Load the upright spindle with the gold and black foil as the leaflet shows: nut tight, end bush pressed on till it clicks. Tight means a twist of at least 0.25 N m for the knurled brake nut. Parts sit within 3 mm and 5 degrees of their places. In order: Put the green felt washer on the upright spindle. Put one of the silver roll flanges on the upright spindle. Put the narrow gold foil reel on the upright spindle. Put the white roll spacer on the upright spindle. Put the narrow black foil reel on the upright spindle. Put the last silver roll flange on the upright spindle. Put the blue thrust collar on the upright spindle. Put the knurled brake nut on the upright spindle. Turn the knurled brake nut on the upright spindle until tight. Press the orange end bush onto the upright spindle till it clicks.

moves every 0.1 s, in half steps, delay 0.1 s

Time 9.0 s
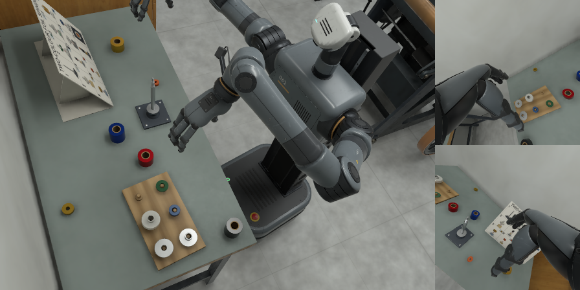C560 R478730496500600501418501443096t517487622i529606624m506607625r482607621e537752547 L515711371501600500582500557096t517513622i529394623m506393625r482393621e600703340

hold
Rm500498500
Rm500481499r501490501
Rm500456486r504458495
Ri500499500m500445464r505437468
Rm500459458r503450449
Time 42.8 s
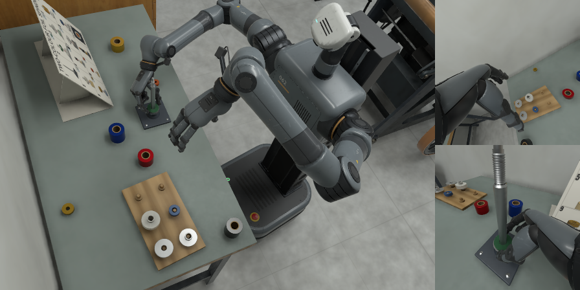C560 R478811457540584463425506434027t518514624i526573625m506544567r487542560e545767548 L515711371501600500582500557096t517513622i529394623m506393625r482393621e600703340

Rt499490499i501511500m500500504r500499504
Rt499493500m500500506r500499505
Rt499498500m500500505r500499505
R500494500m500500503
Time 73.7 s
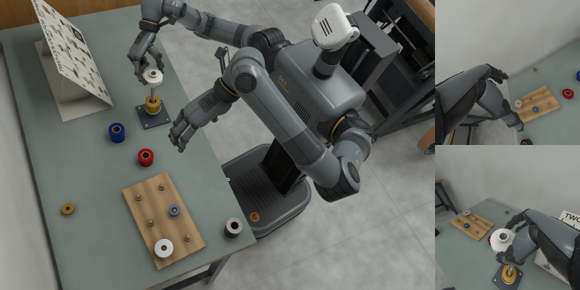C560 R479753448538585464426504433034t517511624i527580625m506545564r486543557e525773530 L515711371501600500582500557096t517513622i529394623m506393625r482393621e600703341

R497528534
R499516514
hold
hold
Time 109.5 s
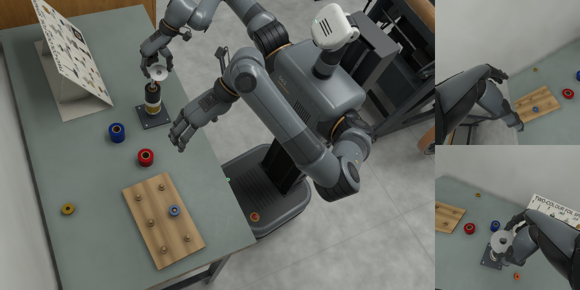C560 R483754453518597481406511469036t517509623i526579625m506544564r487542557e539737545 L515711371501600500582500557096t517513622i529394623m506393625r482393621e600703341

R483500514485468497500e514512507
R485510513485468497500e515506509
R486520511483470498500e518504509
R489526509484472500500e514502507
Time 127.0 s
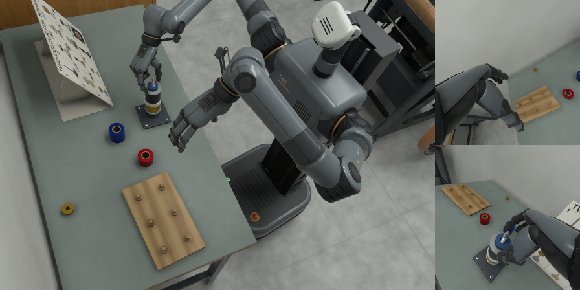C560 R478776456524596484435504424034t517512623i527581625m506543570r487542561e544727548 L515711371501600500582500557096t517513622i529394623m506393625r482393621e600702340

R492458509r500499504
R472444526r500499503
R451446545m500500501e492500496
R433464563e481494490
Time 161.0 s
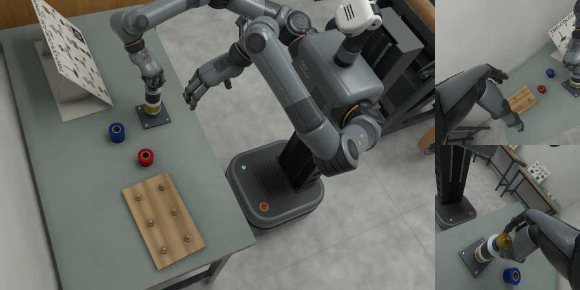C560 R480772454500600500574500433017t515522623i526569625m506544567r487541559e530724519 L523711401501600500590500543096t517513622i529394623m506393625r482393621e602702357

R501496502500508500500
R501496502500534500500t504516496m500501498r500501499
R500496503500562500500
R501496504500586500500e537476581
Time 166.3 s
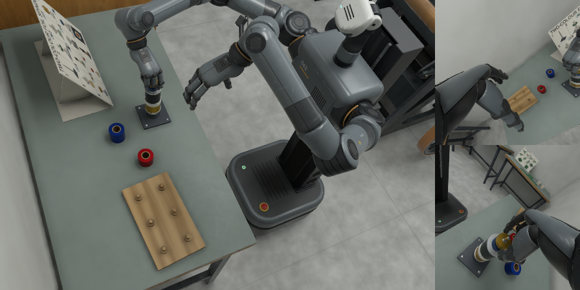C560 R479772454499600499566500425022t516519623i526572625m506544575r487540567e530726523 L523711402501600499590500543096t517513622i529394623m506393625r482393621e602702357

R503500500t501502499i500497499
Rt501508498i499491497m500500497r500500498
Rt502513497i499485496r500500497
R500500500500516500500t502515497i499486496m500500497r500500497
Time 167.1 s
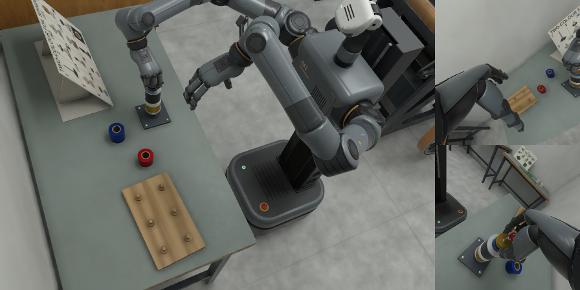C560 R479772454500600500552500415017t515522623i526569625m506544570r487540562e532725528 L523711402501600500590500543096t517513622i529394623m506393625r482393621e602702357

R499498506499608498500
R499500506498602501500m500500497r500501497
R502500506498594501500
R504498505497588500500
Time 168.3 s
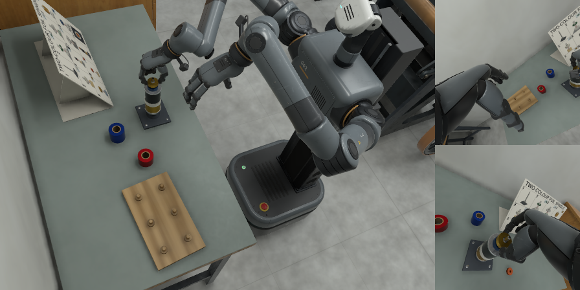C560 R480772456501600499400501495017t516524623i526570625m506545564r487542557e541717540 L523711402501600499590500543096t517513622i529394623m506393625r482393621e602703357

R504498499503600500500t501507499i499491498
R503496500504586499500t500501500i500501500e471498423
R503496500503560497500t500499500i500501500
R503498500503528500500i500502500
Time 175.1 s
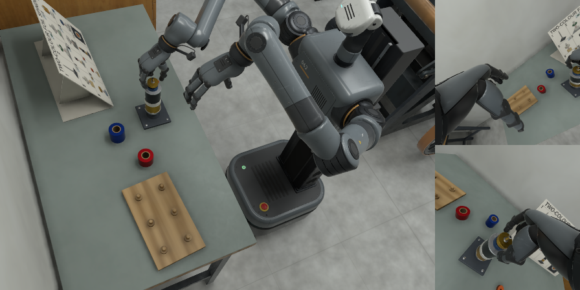C560 R480772456500600501418501443030t517515623i526578625m506544575r487540567e546718548 L523711402501600499590500543096t517513622i529394623m506393625r482393621e602702357

R496498498498414501500
R497498497497414500500
R498498494499408498500
R499500493500398500500
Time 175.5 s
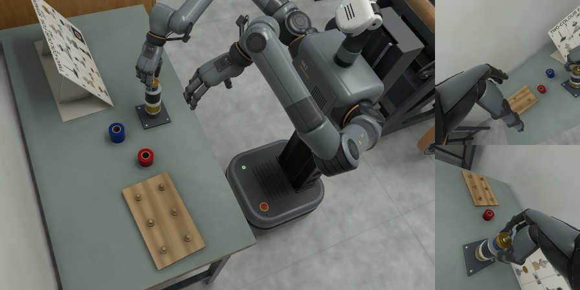C560 R479772455499600501469500405030t517515623i526578625m506544575r487540567e544720546 L523711402500600499590500543096t517513622i529394623m506393625r482393621e602702357

R502500493500392500500
R503500495500394500500t500502500i500498500
R503500495502404499500t500507500i499492500
R505500496502420499500t500512500i499488500
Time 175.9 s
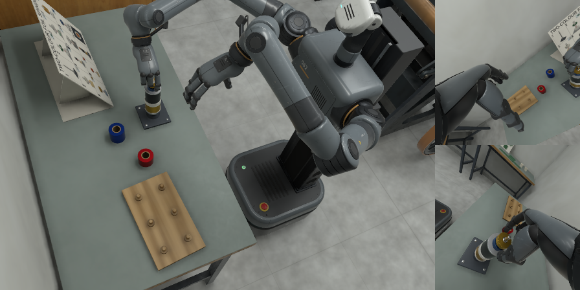C560 R479772454499600499544500410029t517515623i526578625m506544575r487540567e533726531 L523711402501600499590500543096t517513622i529394623m506393625r482393621e602702357

R503500497502450499500t500511500i499488500
Rt500504500i500498499
Rt500505499i499493498m500500499r500500499
R501500502t501511497i499487496m500500497r500500497
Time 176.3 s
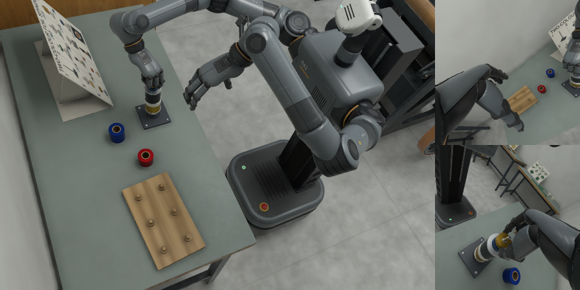C560 R479772454500600499575500433019t517521624i526570626m506544575r487540567e529729520 L523711401501600499590500543096t517513622i529394623m506393625r482393621e602702357

Rt502514496i499484495
R500498500500522500500m500500497r500500497e508488522
R500498503500552500500t502516496i499483495m500500497r500500497
R498498504500580500500t502516497i499484496m500500497r500500497
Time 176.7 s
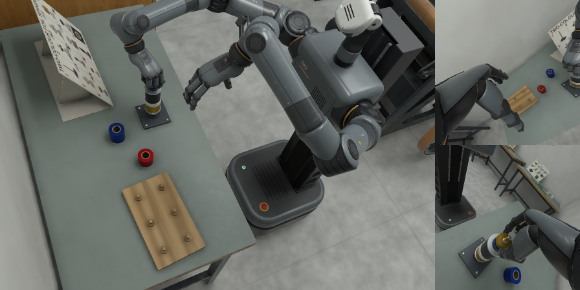C560 R479773454500600500570500429018t516522623i526569625m506544572r487540564e529728521 L523711401501600500590500543096t517513622i529394623m506393625r482393621e602702357

R497498505499598498500m500500497r500500497
R498498507499606498500e554470588
R499498506500608500500i498483495m500500497r500501497
R499498506498602501500
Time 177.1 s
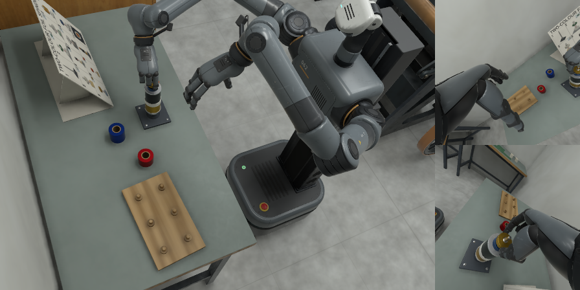C560 R479772455500600501511501401017t515523623i526570625m506544568r487540560e538724538 L523711402501600500590500543096t517513622i529394623m506393625r482393621e602702357

R502498506498594501500m500500497r500501498
R502498506497590500500
R504498505497588500500
R505498503500588500500t504514497m500501498r500501499
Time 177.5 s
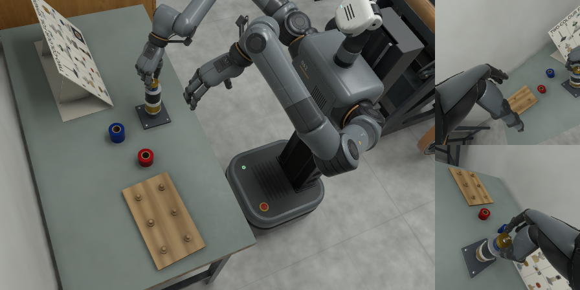C560 R479772455501600500443501418017t515523623i526570625m506544565r487542557e546719548 L523711401501600500590500543096t517513622i529394623m506393625r482393621e602702357

R505500503502594499500e490496488
R505500503503604500500
R505498503503608500500
R504500502501608502500e456496433
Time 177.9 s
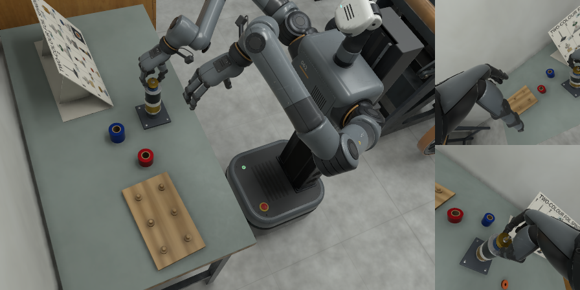C560 R479772456501600500403501474017t516523623i526570625m506545563r486542556e544719545 L523711402501600499590500543096t517513622i529394623m506393625r482393621e602702357

R504498502503608500500
R504498502503608500500t503512498i499486497
R503498500503596500500t501505499i500495499
R503498500502576499500t499500500i500501500e476496432
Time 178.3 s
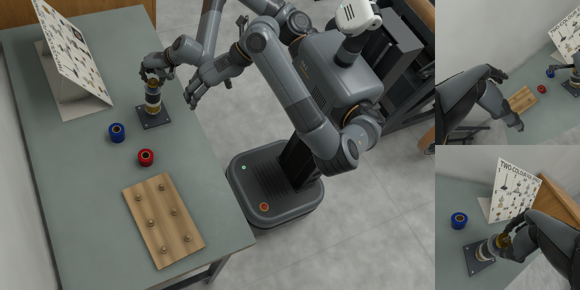C560 R480772456500600499414501551018t516522624i526569625m506545563r486542556e535719530 L523711402501600499590500543096t517513622i529394623m506393625r482393621e602702357

R503498500502546499500i500502500
Rt500499500i500503500
Rt501499500i500503500
Rt501496500i500505500m500500501r500500501
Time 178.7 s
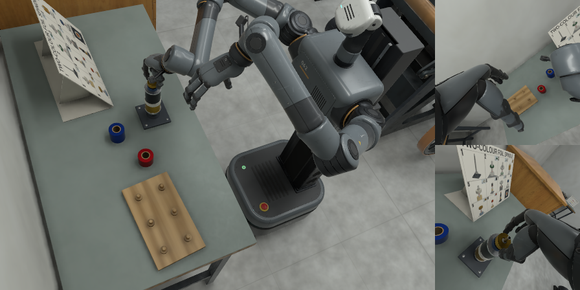C560 R481772456500600500438500579021t515520624i526572625m506545563r486542556e531718521 L523711402501600499590500543096t517513622i529394623m506393625r482393621e602702357

Rt501494500i500505500m500499505r500499505
R500500500500494500500m500498507r500497506
R499500498500470500500t501498500m500498508r500498507 L502500499
R500500500500444500500m500500506r500499505
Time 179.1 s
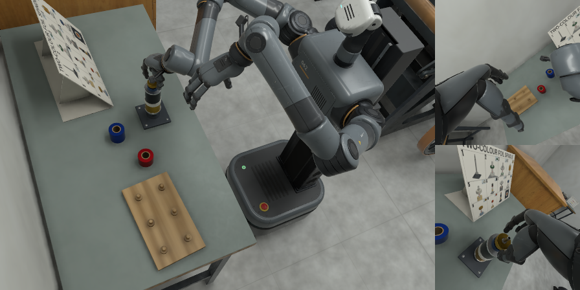C560 R481772456500600500437500578029t516515624i526577625m506544568r487541561e532718521 L523711402501600499591500543096t517513622i529394623m506393625r482393621e602702357

R498500504498418501500m500501504r500500504
R498500504498400501500m500501503 L500498503
R498500501498394501500e547500586
R497500500498392501500
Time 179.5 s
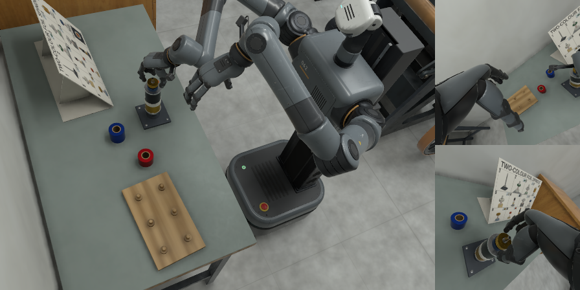C560 R480772456500600500405500532029t517515624i526577625m506544574r487540566e537719534 L523711402501600500590500543096t517513622i529394623m506393625r482393621e602702357

R496500498498392501500
R497500497497394500500
R496498498497400500500
R496496498497406503500e510494510
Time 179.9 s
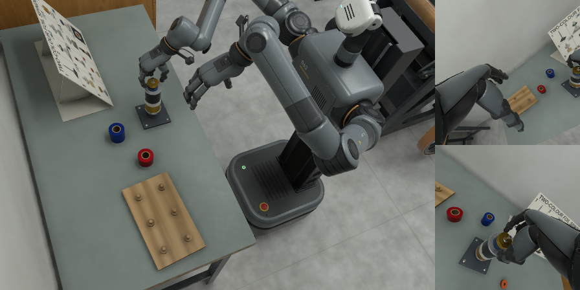C560 R480773456500600501411501455029t517515624i526577625m506544575r487540567e545719547 L523711402501600500590500543096t517513622i529394623m506393625r482393621e602702357

R496498498498412501500
R496498498500414500500
R499500496499412498500e469524471
R499500493499404498500
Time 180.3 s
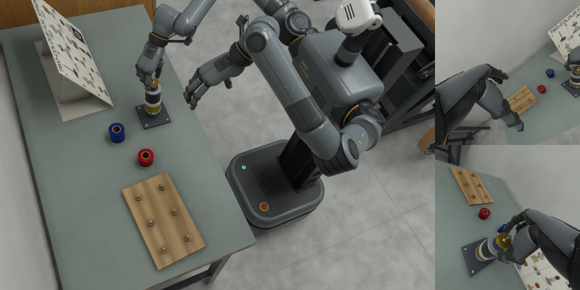C560 R479772456499600501458501409029t517515624i526577625m506544575r487540567e545719547 L523711402501600499590500543096t517513622i529394623m506393625r482393621e602702357

R501500494499396498500
R501498494500392500500
R503500495500396500500t500504500i500496500
R503500495502408499500t500509500i499491500e462516409
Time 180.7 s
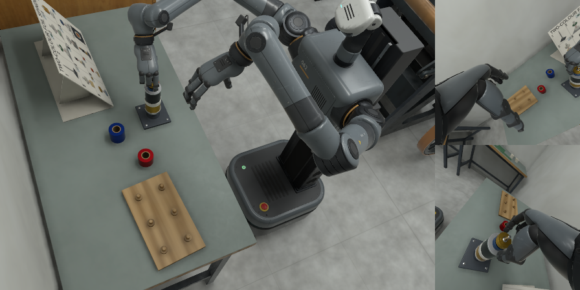C560 R479772455499600500531500405029t517515624i526577625m506544575r487540567e535726535 L523711402501600499590500543096t517513622i529394623m506393625r482393621e602702357

R505500496502428499500t500512500i499487500
R503498497502460499500t500511500i500495500
Rt500502499i500496498m500500499
R501500502t500508498i499491497m500500497r500500498
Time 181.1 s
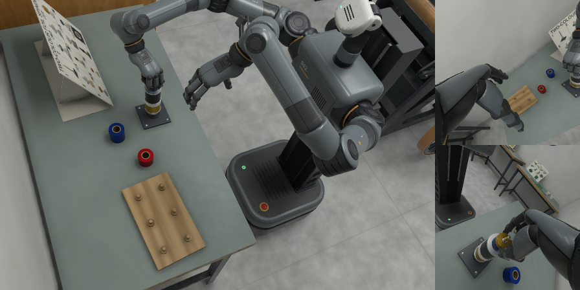C560 R479772454500600499574500433019t517522624i526571626m506544575r487540567e529729520 L523711401501600500590500543096t517513622i529394623m506393625r482393621e602703357

Rt501513496i499485495r500500497
Rm500500497r500500497
Rt502515497i499483496m500500497r500500497
R501498502m500500497r500500497
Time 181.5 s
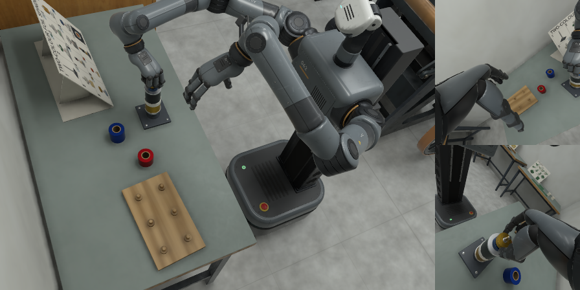C560 R479773454500600500574500433017t516523623i526570625m506544572r487540564e529729520 L523711402501600499590500543096t517513622i529394623m506393625r482393621e602703357

R503496503t502515497m500500497r500500497
Rm500500497r500500497
R501498502
Rm500500497r500501498
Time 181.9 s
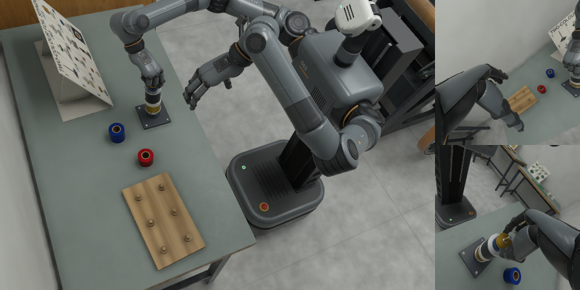C560 R480773454500600500574500433017t516523623i526569625m506544567r487540560e529729520 L522711401501600500590500543096t517513622i529394623m506393625r482393621e602703357

hold
R501498502500516500500
R500498503500544500500m500501498r500501498
R498498504500574500500
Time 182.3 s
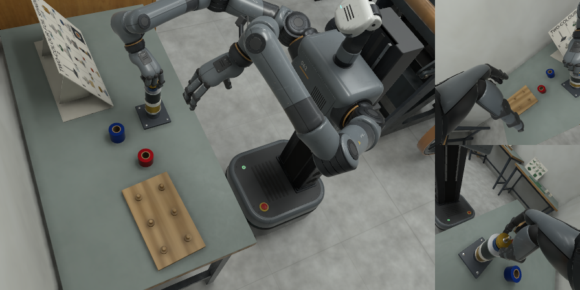C560 R479773454500600500568500427017t515523623i526569625m506544565r487541558e529729521 L522711401501600500590500543096t517513622i529394623m506393625r482393621e602703357

R498498504500596500500e541476588
R499498506500606500500
R501498507497608500500
R501498507497604500500t505515496r500501500
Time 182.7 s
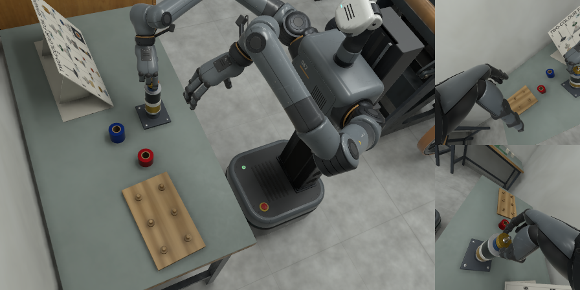C560 R479773455500600501505501400018t515523623i526570625m506545564r487542557e537725538 L523711402501600500590500543096t517513622i529394623m506393625r482393621e602702357

R501498507498596501500
R502498506498590501500
R504498505500590500500e520486518
R505498503500590500500
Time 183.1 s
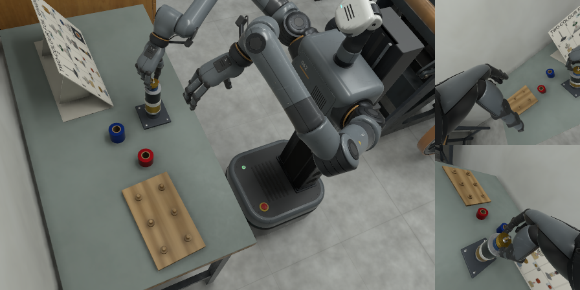C560 R479772456500600500439500421017t516524623i526570625m506545564r486543556e546721548 L523711401501600500590500543096t517513622i529394623m506393625r482393621e602702357

R505498503500596500500
R505498503500604500500
R505498503502608499500e462498451
R504498502503608500500
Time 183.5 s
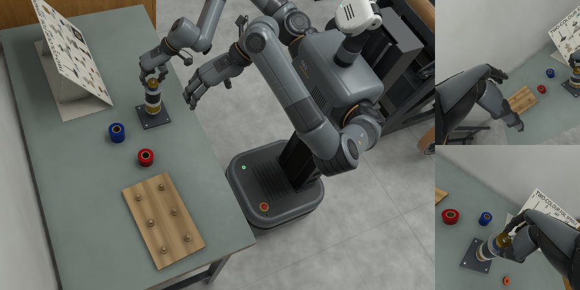C560 R479772456501600499404500472017t517524623i526570625m506545564r486543557e544720546 L522711402501600499590500543096t517513622i529394623m506393625r482393621e602702357

R504498502503608500500
R504498502503608500500t502512498i499485496e455498413
R503498500503596500500t501505499i500494499
R503496500502578499500t500501500i500501500e476494432
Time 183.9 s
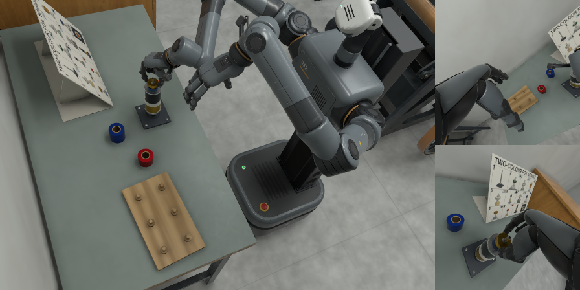C560 R480772456500600499418500557019t517522623i526569625m506545564r486543557e535720531 L523711401501600499590500543096t517513622i529394623m506393625r482393621e602702357

R503496500502548499500t500501500i500502500
Rt501500500i500503500
R501498502500504500500t501499500i500503500
Rt501497500i501505500m500500501
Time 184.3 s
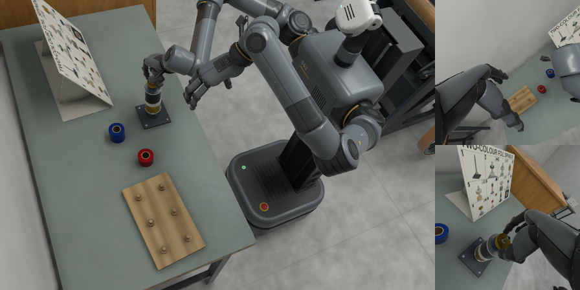C560 R481772456500600500438500578022t517520624i526572625m506545564r486543557e531720521 L523711402501600499590500543096t517513622i529394623m506393625r482393621e602702357

Rt500494500i500506500m500499505r500499505
Rm500498507r500497506
Rt500498500i500502500m500499507r500498507
R500502497m500500506r500499505 L502500499
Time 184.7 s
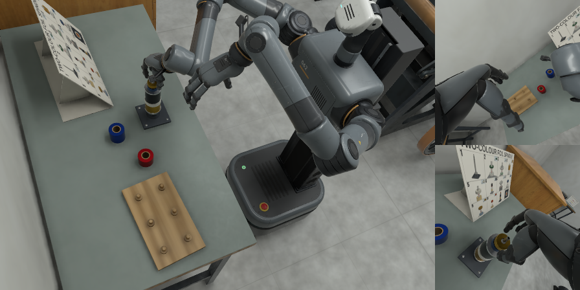C560 R481772456500600500438500579030t517514624i526578625m506543569r487540562e531720521 L523711402501600499591500543096t517513622i529394623m506393625r482393621e602702357

Rr500500504
hold
R500500503m500500501
R500500503m500500501
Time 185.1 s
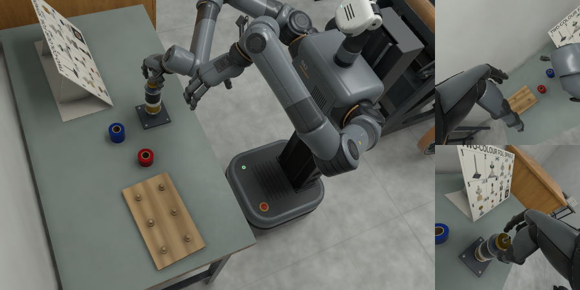C560 R481772456500600500438500579029t517515624i526578625m506544574r487540566e531720521 L523711401501600499590500543096t517513622i529394623m506393625r482393621e602702357

hold
R500500500500490500500
R500500500500462500500e512492531
R498500501500434500500
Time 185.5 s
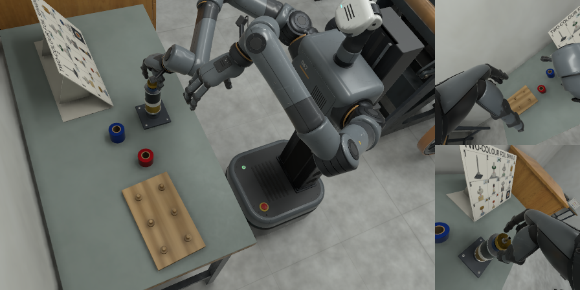C560 R481772456500600500433500575029t517515624i526578625m506544575r487540566e531720522 L523711401501600500590500543096t517513622i529394623m506393625r482393621e602702357

R498498501498412501500
R498500501498398501500 L501498504
R497500500498392501500e547496580
R497500500498392501500 L500500500
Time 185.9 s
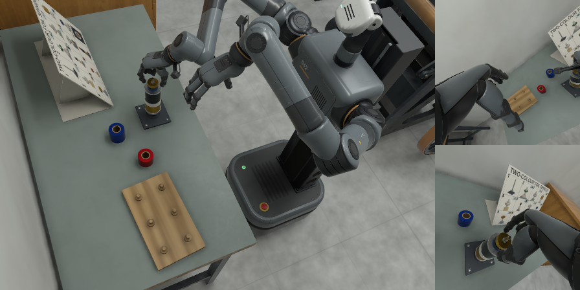C560 R480772456500600500401500517029t517515624i526578625m506544575r487540566e537719536 L523711402501600500590500543096t517513622i529394623m506393625r482393621e602702357

R499498498498392501500
R496498498498394501500
R495498497496402501500
R496498498496408501500
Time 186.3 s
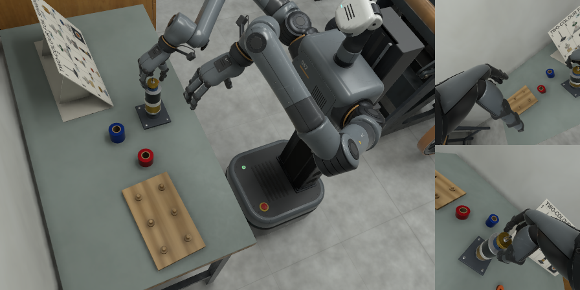C560 R479773456500600501418501442029t517515624i526578625m506544575r487540566e546719547 L523711402501600499590500543096t517513622i529394623m506393625r482393621e602702357

R496498498498412501500
R496498495500414500500
R498498494500410500500
R501500494499402498500
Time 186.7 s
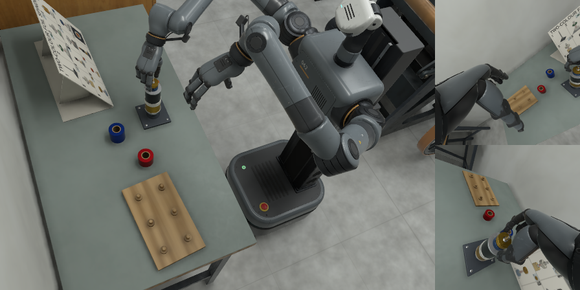C560 R479772455499600501470501404029t517515624i526578625m506544575r487540566e544720546 L523711402500600499590500543096t517513622i529394623m506393625r482393621e602702357

R501500494499394498500
R501500494500392500500
R503500495500398500500t500505500i500494500
R505500496502414499500t500511500i499489500
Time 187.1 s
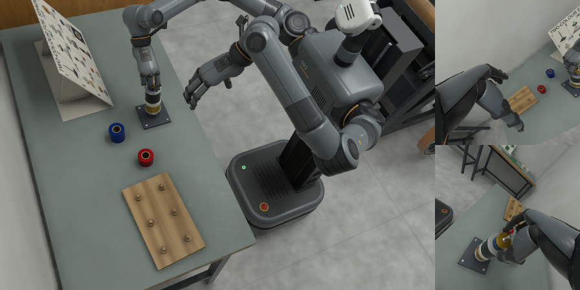C560 R479773454499600499545500411029t517515624i526578625m506544575r487540566e534727533 L523711402501600499590500543096t517513622i529394623m506393625r482393621e602702357

R503500497502438499500t500512500i499487500
R503500500502470499500t500510500i500493500
Rt500503499i500494498
R501500502t501509497i499489496m500500497r500500497
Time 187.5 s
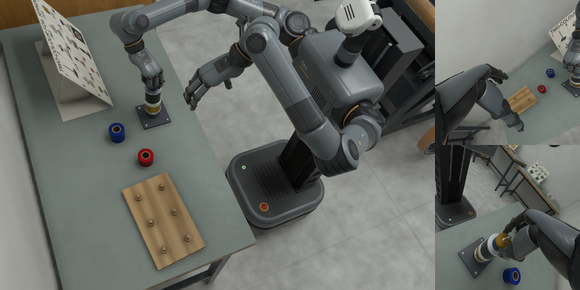C560 R479773454500600499574499433018t517522624i526570626m506544575r487540566e529730520 L523711401501600499590500543096t517513622i529394623m506393625r482393621e602702357

Rt502515496i499484495
R500500500501514502500m500500497r500500497
R500498503501544502500t502516497i499483496m500500497r500500497e513486544
R498498504500574500500m500500497r500500497
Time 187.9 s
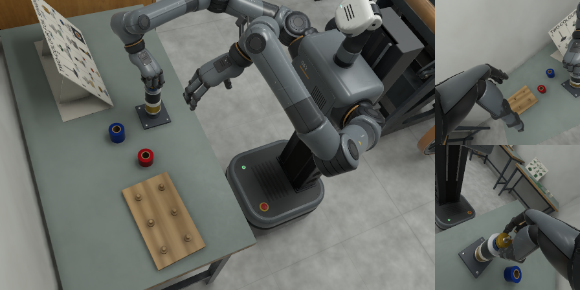C560 R479773454500600500569500427018t516522623i526569625m506544571r487540563e529730521 L523711401501600500590500543096t517513622i529394623m506393625r482393621e602702357

R497498505499600498500i499483495m500500497r500500497
R498500507499610498500e552472592
R499500506497608500500m500500497r500501497
R499498506498602501500
